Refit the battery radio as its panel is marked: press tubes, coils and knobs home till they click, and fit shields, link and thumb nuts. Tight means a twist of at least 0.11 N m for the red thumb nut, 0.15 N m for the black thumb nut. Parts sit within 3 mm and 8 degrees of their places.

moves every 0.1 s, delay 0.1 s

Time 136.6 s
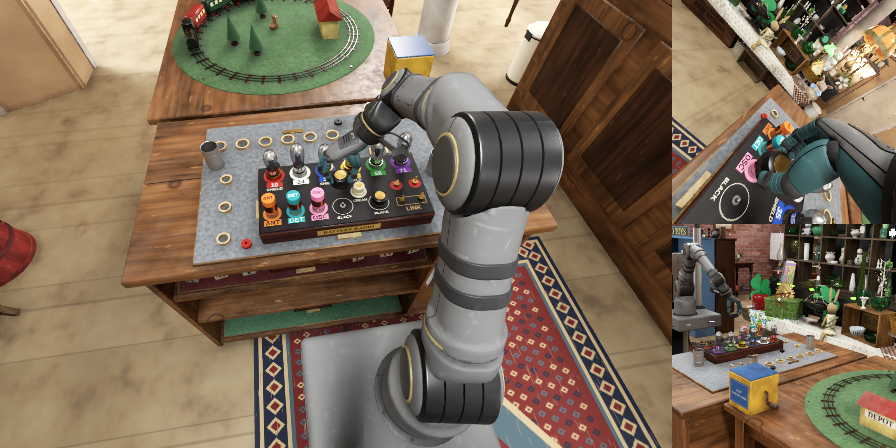C556 R500634367499600501400499497026t520519604i518558605m503559605e533556299 E491556

R504526513500524500500t499516496m500496498
R503531511500524500500
R502533509499524500500
R502533506499524500500
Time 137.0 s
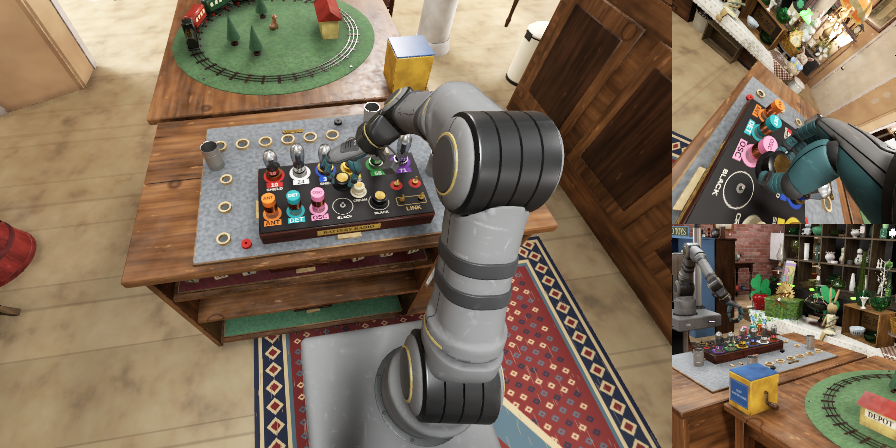C556 R501643371499600501403499524026t519519604i518558605m503559605e533557300 E491556

R502534504500525499500
R501533503500524499500
R501531502500522499500
R501527501500519500500
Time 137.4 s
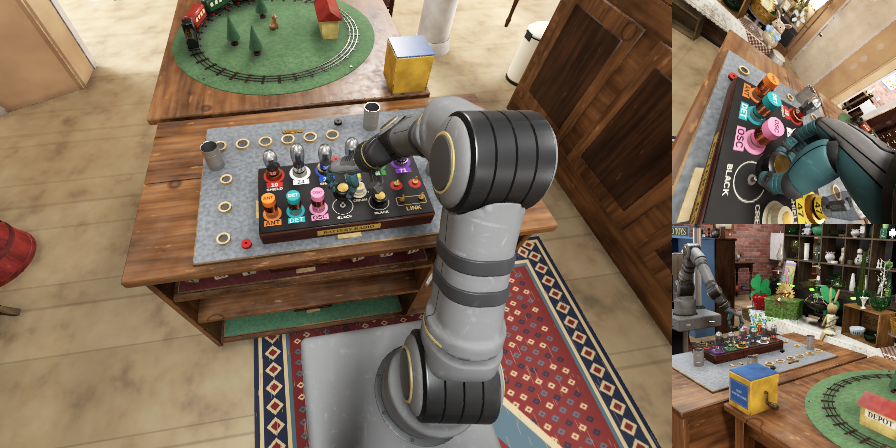C556 R501653372500600500413500550026t519519604i517558605m503559605e532558302 E491556

R501518500500513500500
R501510500
hold
hold
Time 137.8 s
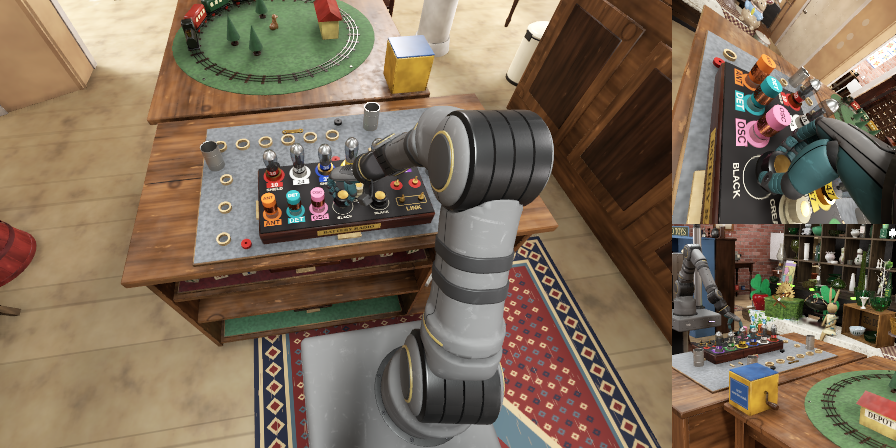C556 R502658372500600500419500559026t519519604i517558605m503559605e532558302 E491556

hold
R500504500500500498500
R500507500501500496500
R500511500
R500513500
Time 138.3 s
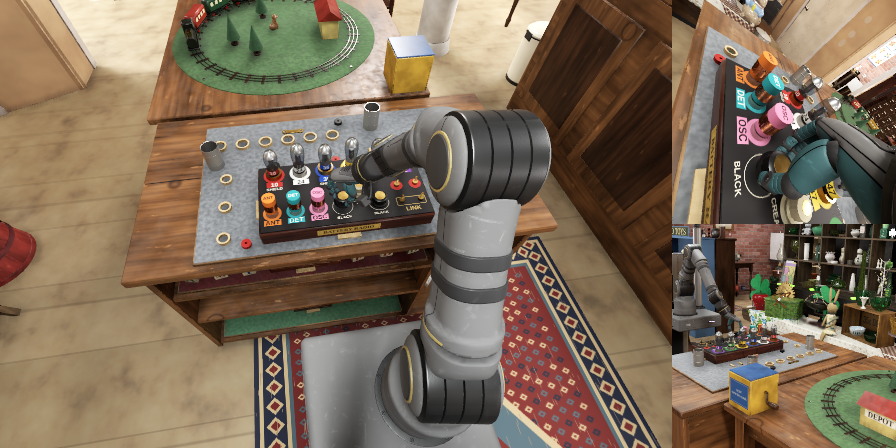C556 R502659372503600501420502559026t519519604i517558605m503559605e532559303 E491556

R500513500500500499500
R501513500
hold
hold
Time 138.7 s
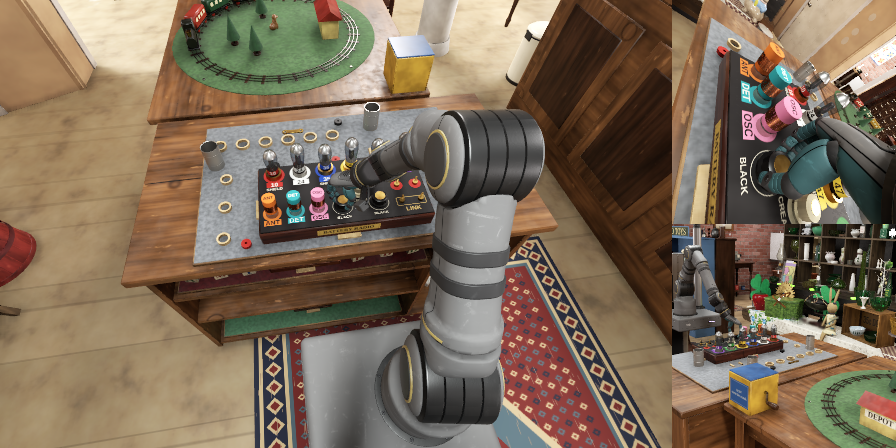C556 R502663372504600501419503559026t519519604i518558605m503559605e532560305 E491556

R501504500
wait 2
R501503500t499512497i500492498m500497499
R501501500t499504500i500497500m500499500
Rt500499500i500501500m500501500
R501500500t500499500i500501500m500501500
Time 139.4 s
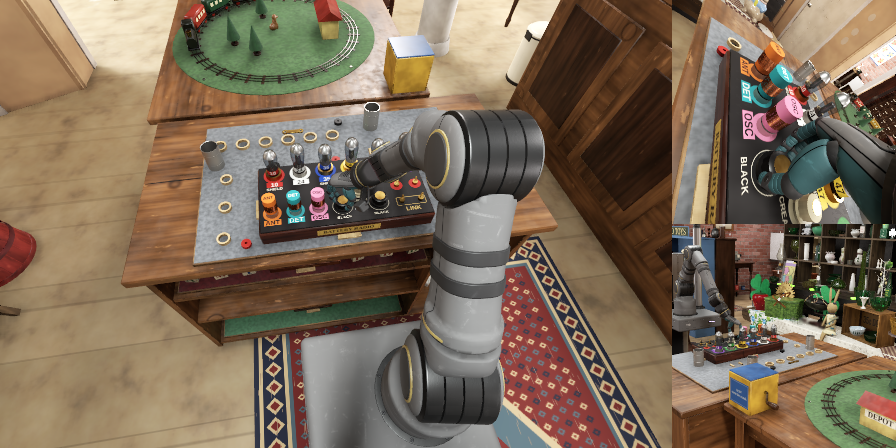C556 R502662372504600501420503559029t519518605i518559606m503560605e532560305 E491556

Rt500498500i500502500m500502500
Rt500498500i500502500m500502500
R500499500t499494500i500507500m500506500
Rt497492500i500509500m501508500
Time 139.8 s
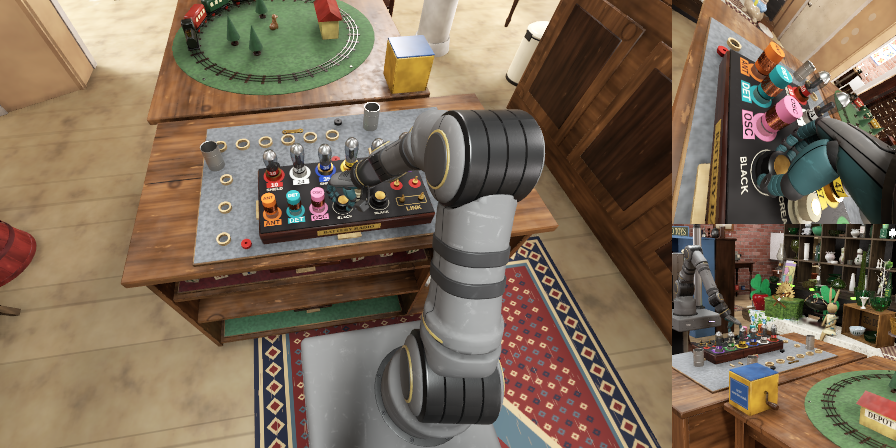C556 R502662372504600501420503559035t519515605i518563606m502563605e532560305 E491556

R500498500t496494500m501506500
R501495500t496497500
R502480502500503500500t497499500
R505464504500505500500t498499500
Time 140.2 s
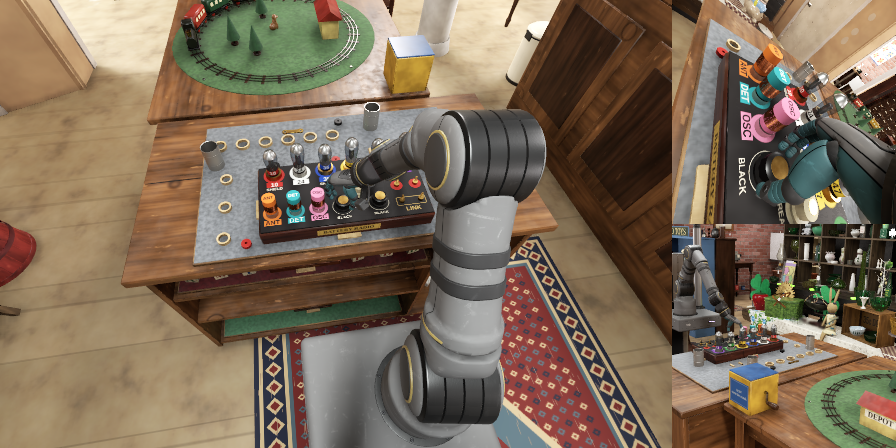C556 R502660372504600501420503560047t514509605i518570606m503569605e532559303 E491556

R512454512500509501500
R522452520500512501500t499504500i500498500m500497500
R532460530500514501500t499509500i500492500m500492500
R539469537500515501500t499512500i500489500m500488500
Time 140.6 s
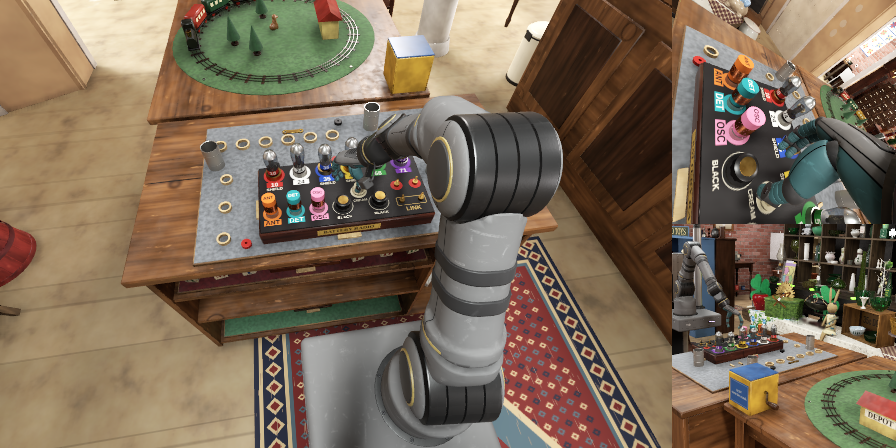C556 R507644378503600500427502569042t513512605i518567606m503566605e531555297 E491556

R544479541500515501500t500511500i500488500m500488500
R547486544500515501500t500511500i500487500m500488500
R548489544500514501500t500509500i500493500m500495500
R548491545500514501500t500504500i500494500m500496500
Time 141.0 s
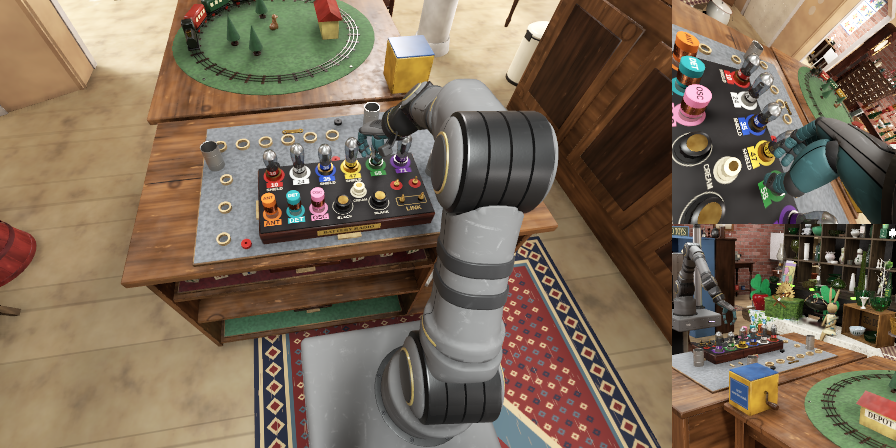C556 R522638391502600499440502580014t513525605i518553606m503552605e533558302 E491556

R548491545501514501500i500497499m500499500
R546493544501514501500t500505498i500494498m500497499
R541500539501514501500t500502500i500499500m500499500
R534508532501512501500
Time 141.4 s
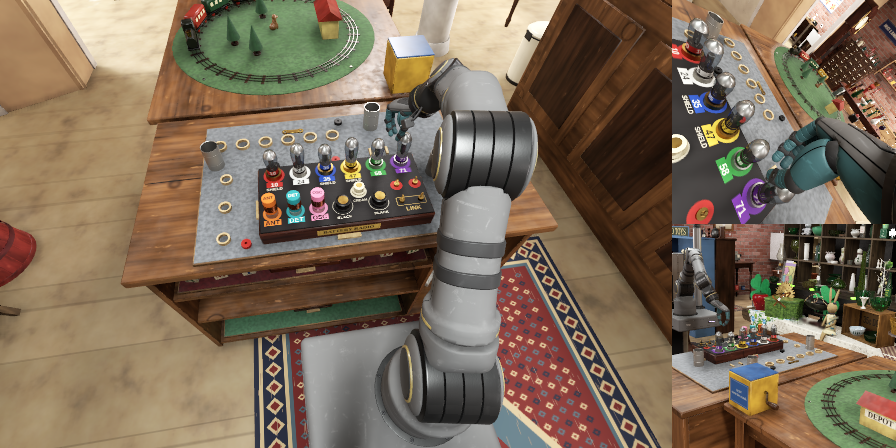C556 R537635405500600499453501588007t513529604i518548605m503550605e536566311 E491556

R522510520501508500500
Ri500501500
R504504503500502500500
hold
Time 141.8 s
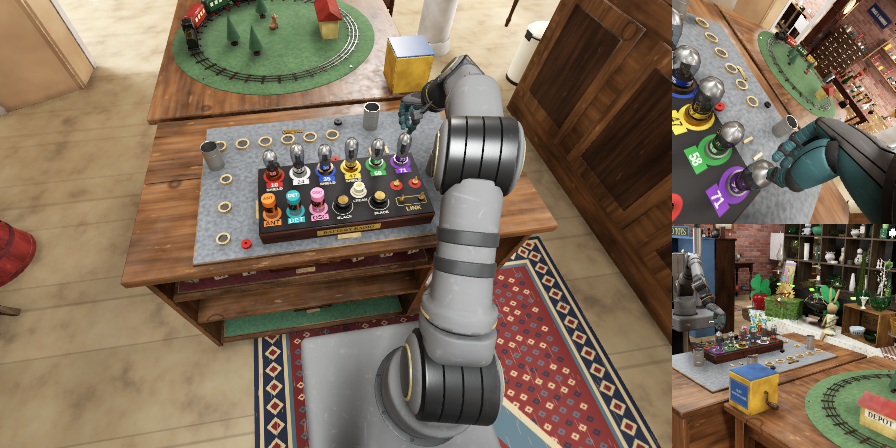C556 R542638411500600500460500592009t513529605i518550606m503551605e537570315 E491556

hold
hold
R500506500501500500500
R500510500
R500514500
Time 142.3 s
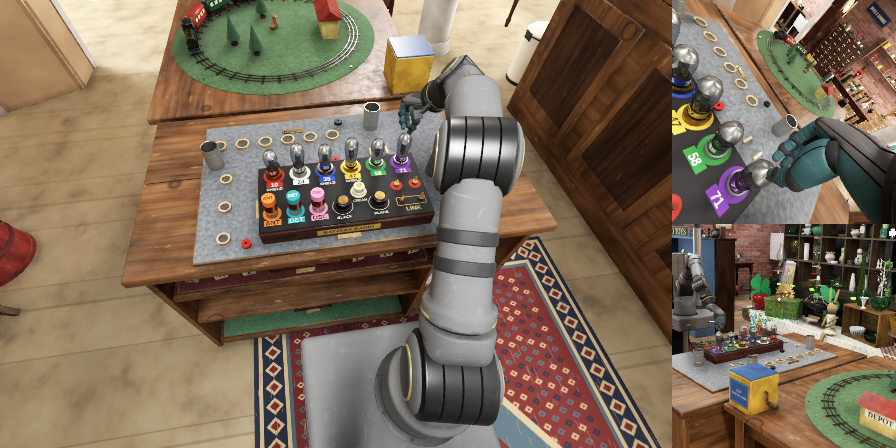C556 R542638411500600500460500592009t513529605i518550605m503551605e537570315 E491556

R500515500
R500517499
R500519498
R500522497
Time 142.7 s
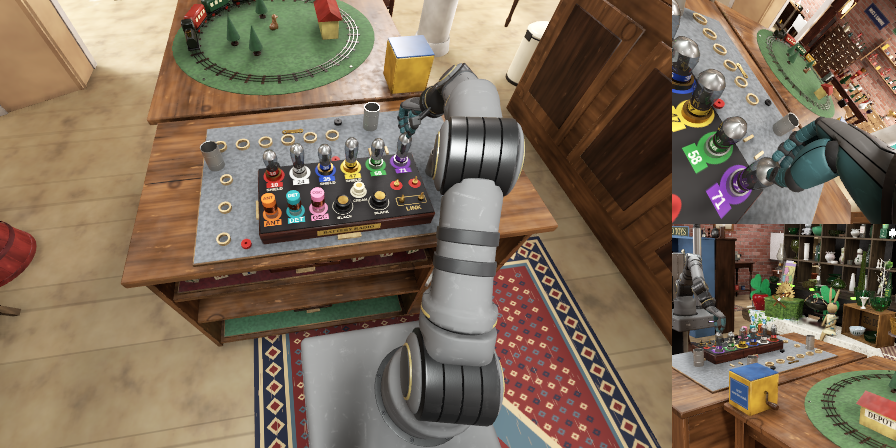C556 R542641411500600502460499592009t513528605i518550605m503550604e538571316 E491556

R500524497m500500502e498505504
R500525497m500499502
Rm500500503
Rt500501499
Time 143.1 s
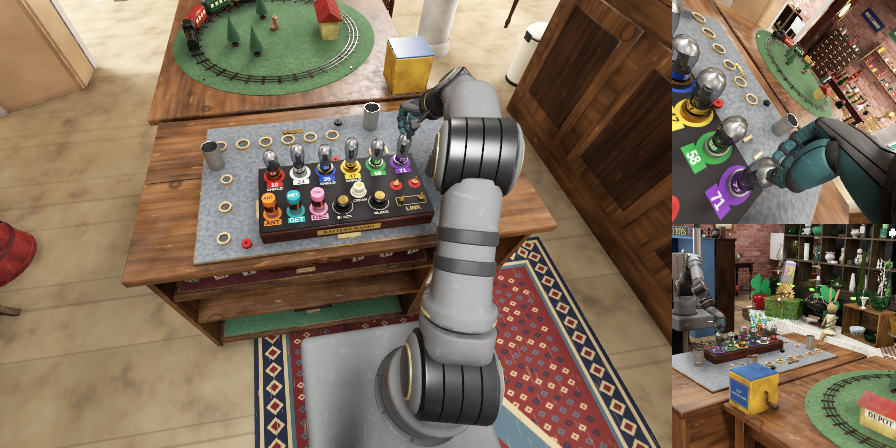C556 R542642412500600503460497592010t512528605i518550605m503550603e537571317 E491556

hold
Rt501502499i500498499m500503503
Rt501508498i499495498m500502502
R500517498497500500500
R500504500499500500500
R497490500500500500500
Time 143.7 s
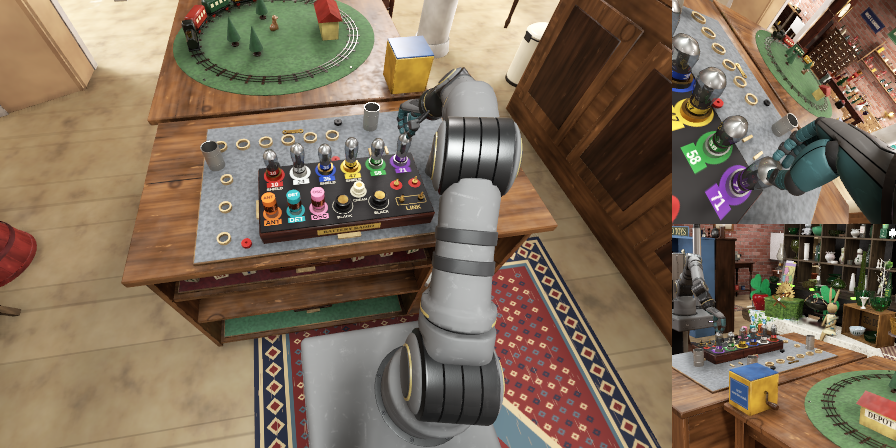C556 R542642412500600503461497592010t512528604i517551605m503551602e537571317 E491556

R490474499
R478471497499500500500i500495499
R465484494498500500500m500499500
R459506493t500503500i500499500
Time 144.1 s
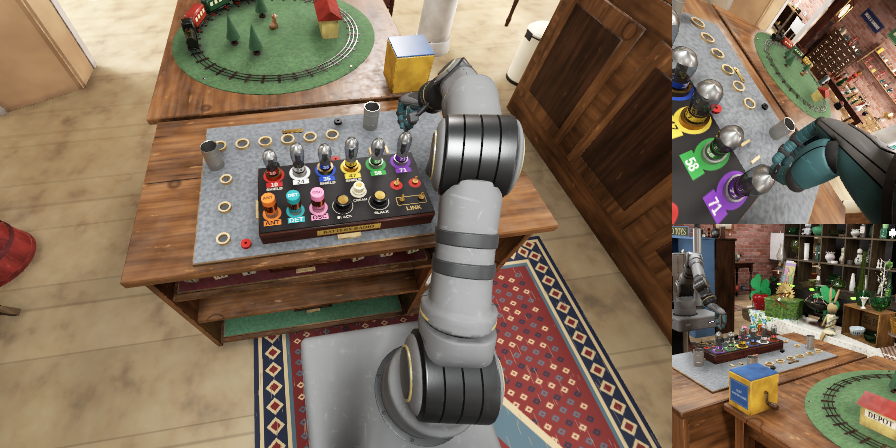C556 R538635410500600503460498592002t513534602i517546604m503552605e534567313 E491556

R460521494498500500500t500495502i500503501m500500501
R470525495t499493502i501504501m500499501
R482523497
R492519499499500501500
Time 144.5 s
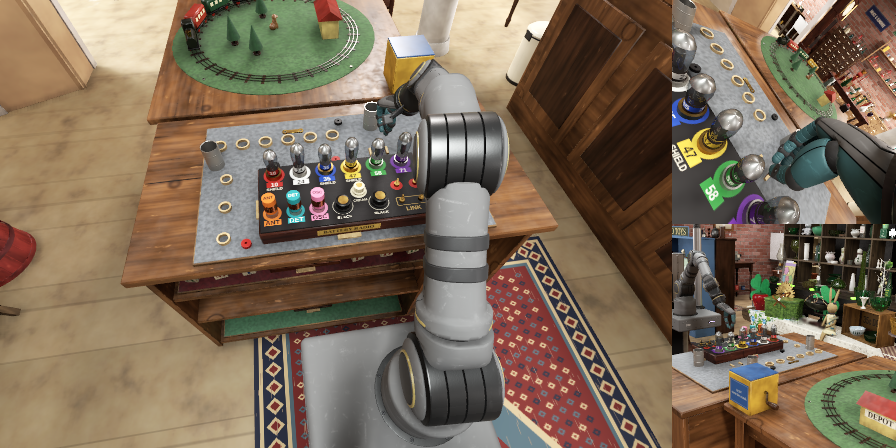C556 R526640408501600501460500592007t513530604i518549605m503551606e530567313 E491556

R498517499t500499500
R501516499
R501517499
R501520498m500499500
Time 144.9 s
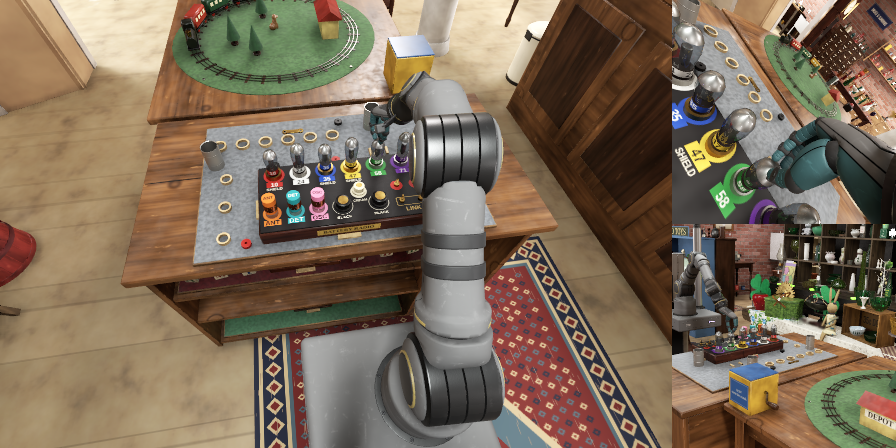C556 R525644408500600500461500592010t513528604i518550605m503552606e530568314 E491556

R500522498
R500522498i499499500m501497499
Rt501506499i499495499m501495498
hold
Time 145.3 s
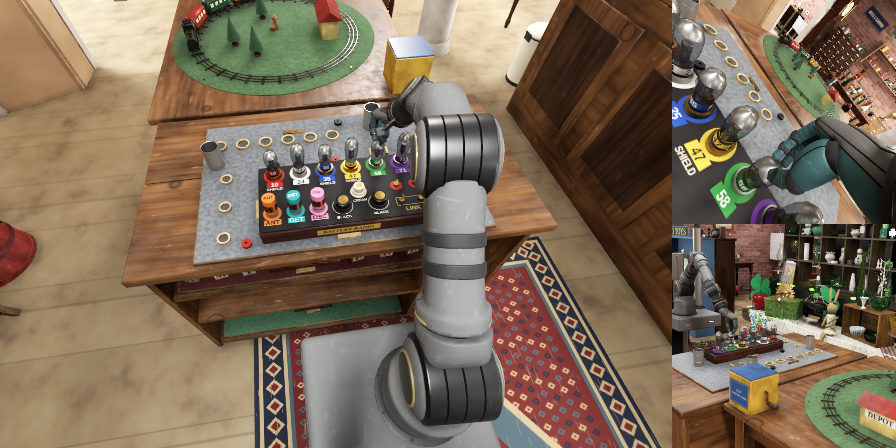C556 R525645409500600502461498592012t512528604i518552606m503554606e530568315 E491556

hold
R500509499499500500500
R499497500500500500500t501504499i500496499m500496499
R495481499t500501500i500498500m500498500
R488467498t501501500i500497499m500497498
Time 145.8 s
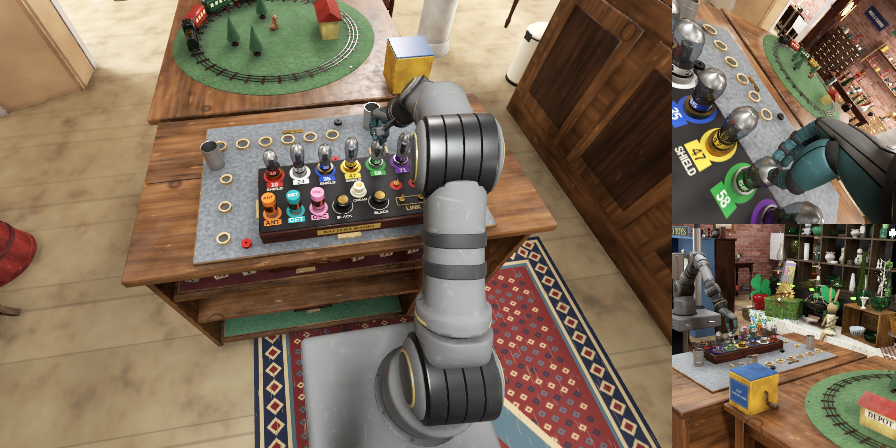C556 R525644408500600502461498592010t512529604i518551606m503553606e530567313 E491556

R474466496499500500500t501505499i500495498m500496498
R463478494t501499501i500501500m500498499
R457498494498499500500i500502501
R461510495
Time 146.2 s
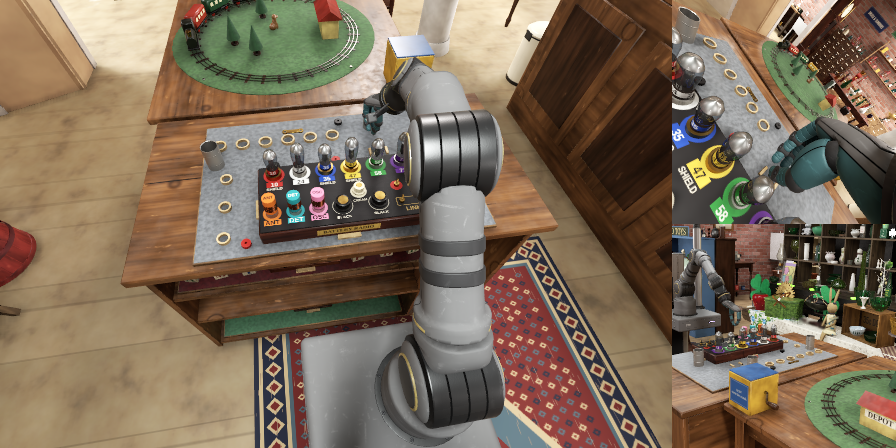C556 R516635407500600501461499592005t513531604i518548605m503550605e525564309 E491556

R474517497
R487517498t500499500
R496516499
R499515500
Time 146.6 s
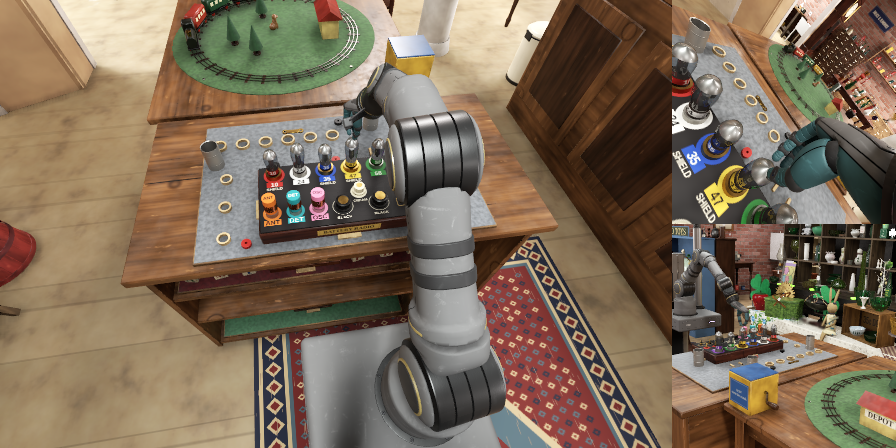C556 R508639405500600500460500592008t513529604i518550606m503550605e523565310 E491556

R501517499
R501519498m500501501e497503503
R501522498
R500524498
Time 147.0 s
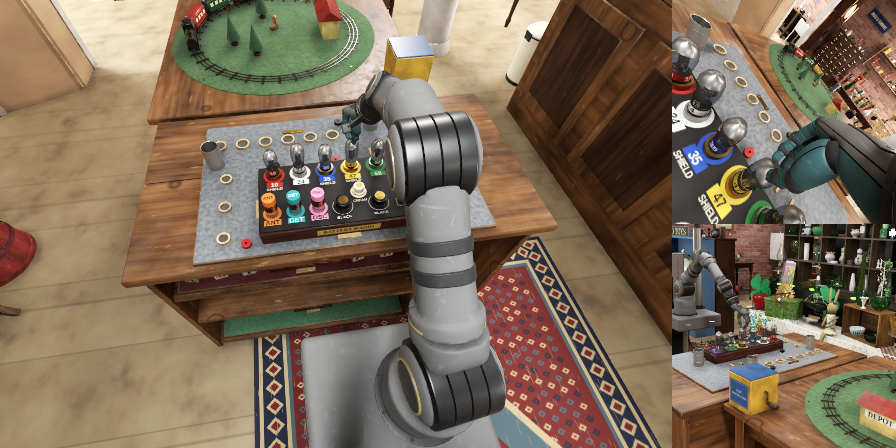C556 R508641406500600502461498592009t513528604i518550606m503550603e522566311 E491556

hold
Rt500502500i500498500m500504503
Rt501507498i500494498m500501502
hold
hold
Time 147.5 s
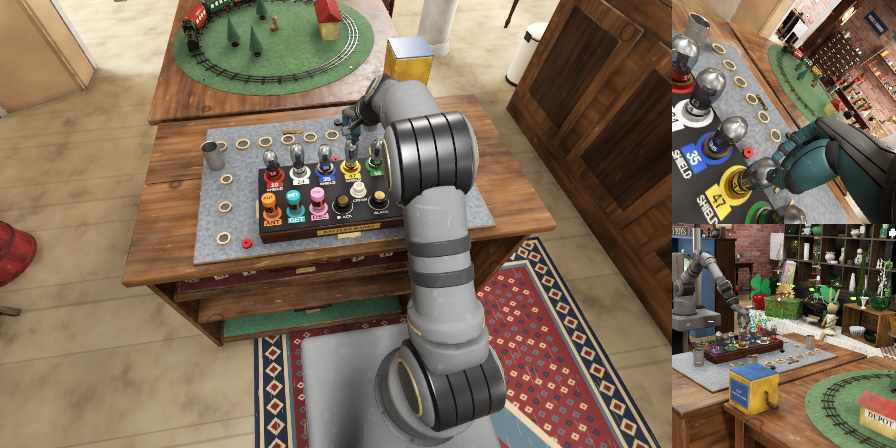C556 R508642407500600503461497592010t513527604i518550606m503550602e522566312 E491556

R500511499499500500500
R499498499500500500500t501505499i499496499m500501502
R493482499t500502500i500499500m500500501
R485470498499500500500t500498501m500504502
R472475496t501505499i500496499m500500501
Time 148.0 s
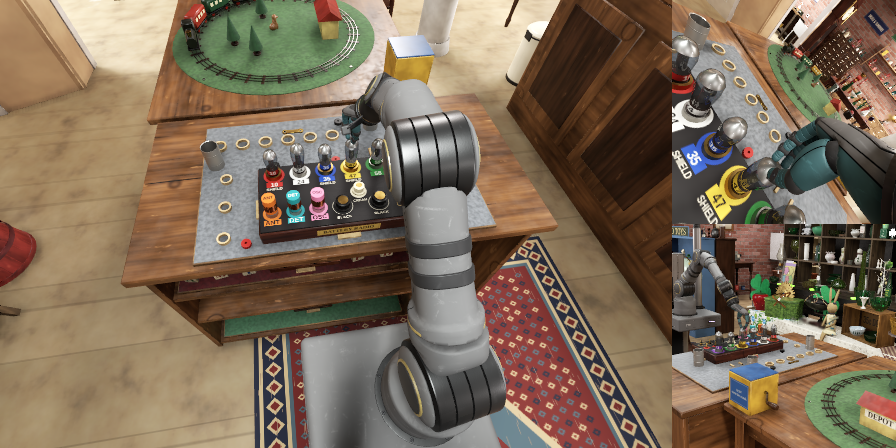C556 R507639405500600503461498592008t513530604i518549605m503551604e521564308 E491556

R461495494498499500500t501507498i499496498m500499500
R458515493t500499500i500502500m500498500
R463525495t499496501i500504501
R477525496499500500500m500499501
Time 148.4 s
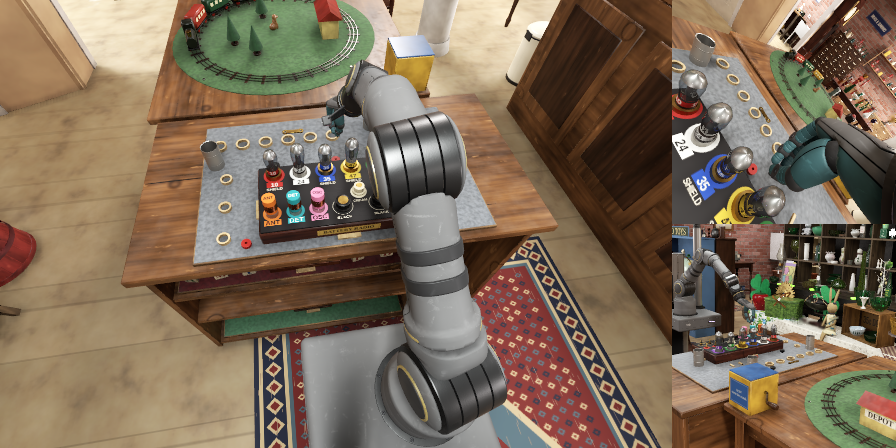C556 R495637404500600501460499592005t513532603i518548605m503551605e516565308 E491556

R489521498t500498501
R497517499
R499515500
R501517499
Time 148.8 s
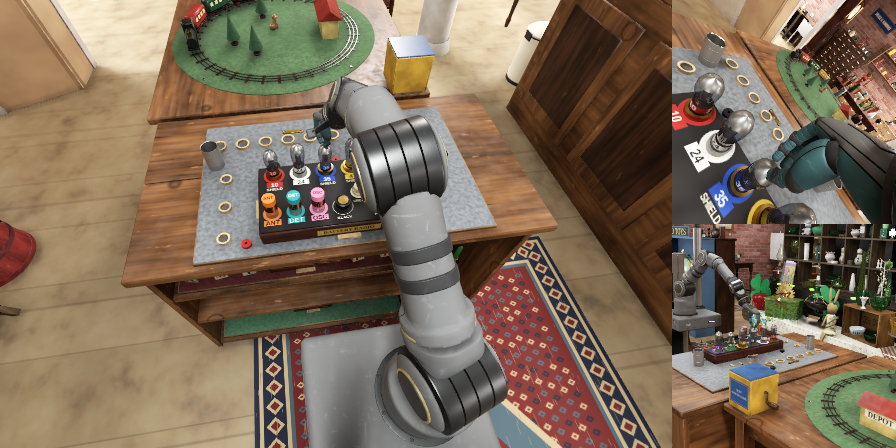C556 R490643403500600500460500592009t513528605i518550605m503550605e514567309 E491556

R501519498
R502522498
R501524497m500501501
R501524497
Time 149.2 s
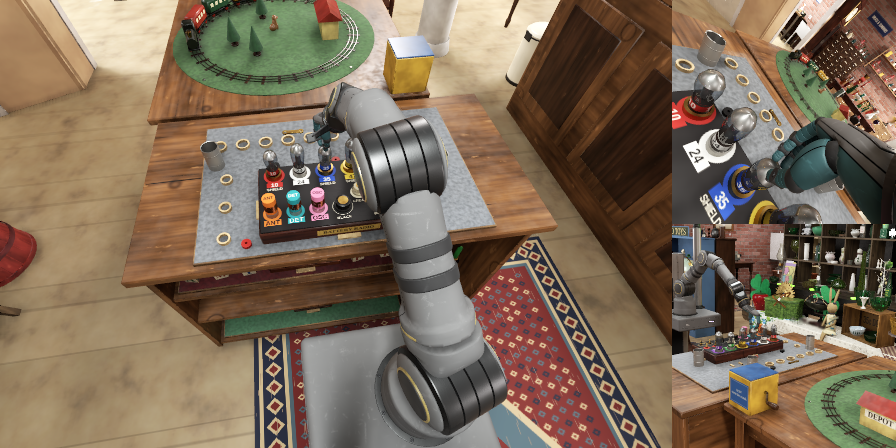C556 R490645404499600502460498592010t513527605i518550605m503550604e514567310 E491556

Rt500502500m501501503
Rt500503499i500498499m501503502
Rt501508498i500495499m500501502
Rm500501501
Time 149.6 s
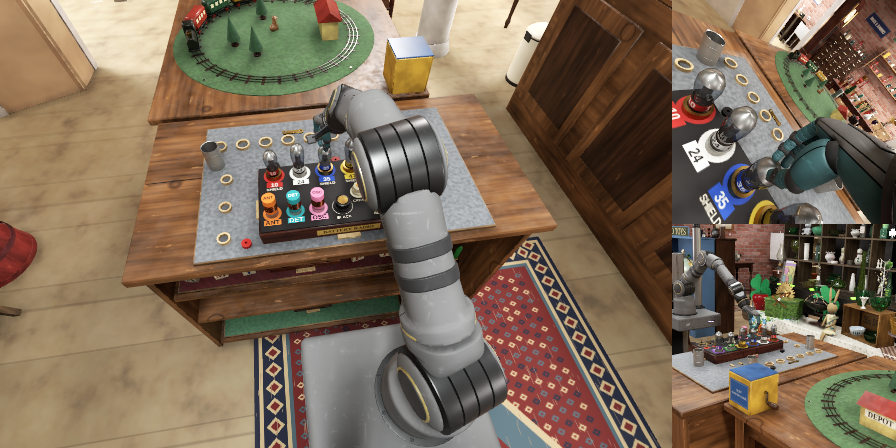C556 R490645404499600503461497592010t513528604i518551606m503552603e514568311 E491556

hold
R500516498
R500504500499500500500i499494498
R497490500500500500500t501506499i499495498m500500502
R493473499t500502500i499498499
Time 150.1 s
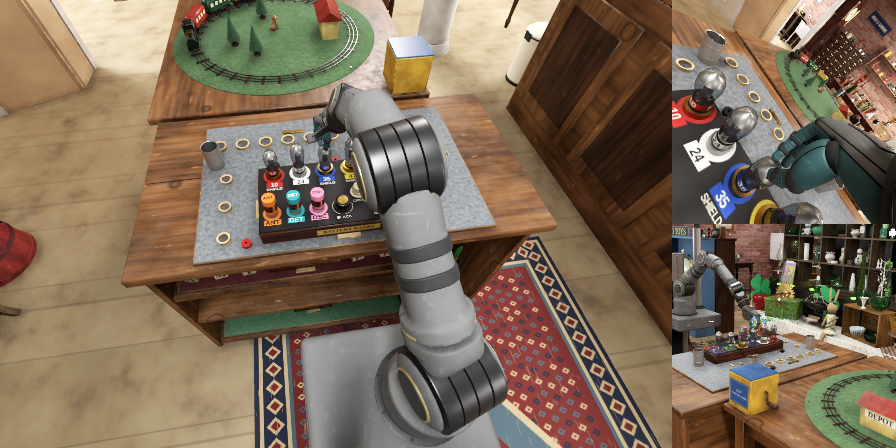C556 R490644403500600502461498592009t512529604i518550606m503552604e514567309 E491556

R482465498500500500500t501506498i500494498m500501500
R468471495499500500500t500497501i500502501m500498501
R459489493
R457506493498499499500
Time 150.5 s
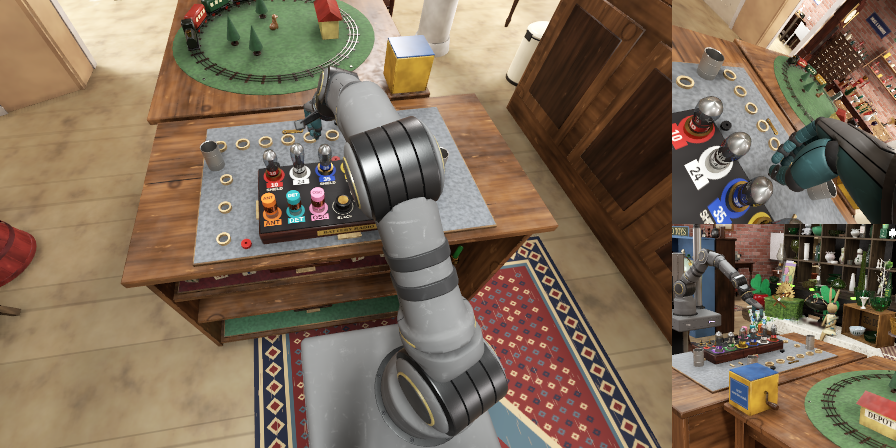C556 R482635402500600501461499592007t513531604i518548605m503551605e510565305 E491556

R467514495
R481517497
R493517499
R498516500
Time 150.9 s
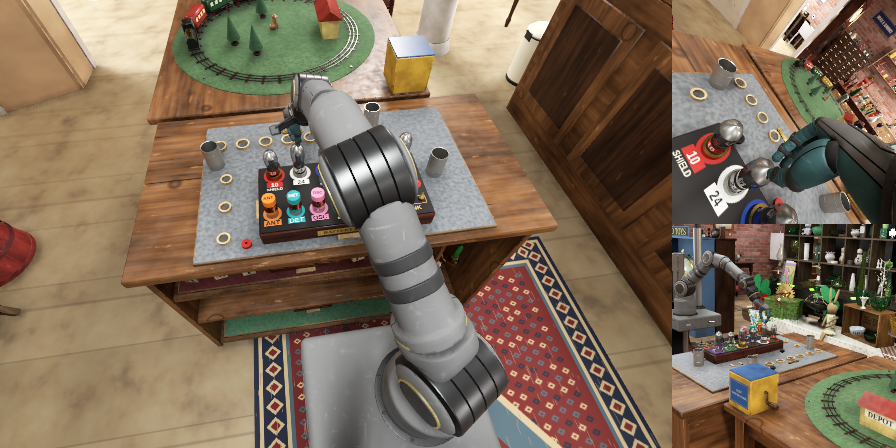C556 R473639400501600500460500592008t513529605i517549606m503550606e506568306 E491556

R501516500
R501518499
R501521498
R501523498
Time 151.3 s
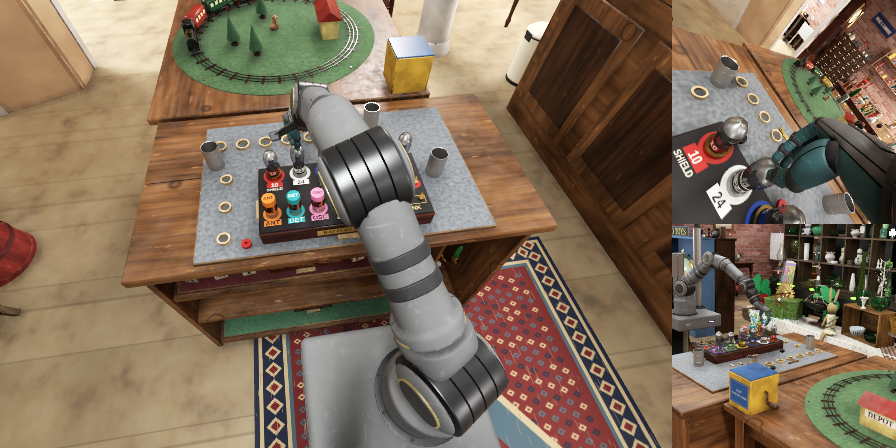C556 R473642401500600502460499592010t512528605i518550606m503552606e506569307 E491556

R501523498
R501523498498500500500m500497499
R501523499i500499499m500496498
Rm501495498
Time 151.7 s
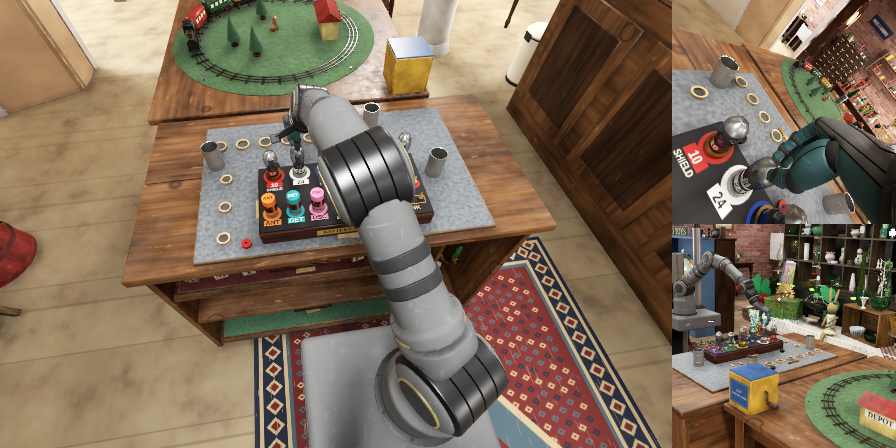C556 R473642402499600502460498592011t512528604i518551605m503553606e506569308 E491556

hold
Ri500498499m501496498
R501520499t501506498i500495498
R500510499499500500500i500495499
R499497500500500500500t501505499i500496499m500497499
R493481499t500502500i500499500m500499500
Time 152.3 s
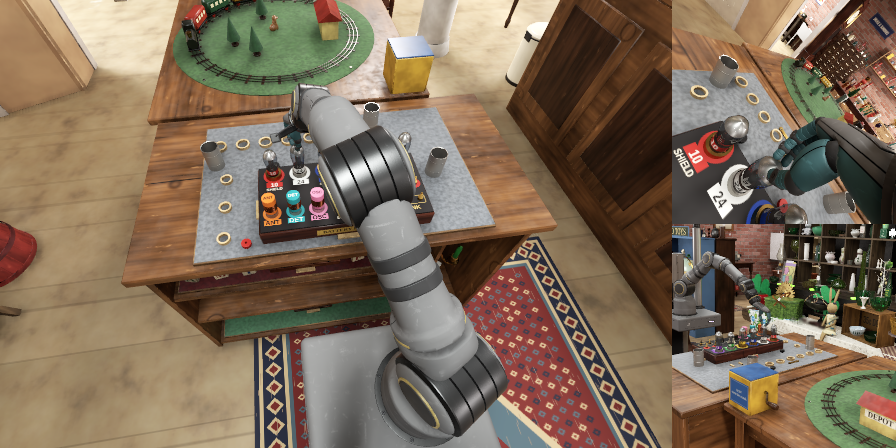C556 R473642401500600502460498592011t512528604i518552605m504553605e506569307 E491556

R485469498t501503499i500497499m500497499e492494488
R471475496500500500500t501504499i500497499m500497499
R461494494499500500500t501504499i499496499m500497499
R458515494t500497501i500501501m500499500
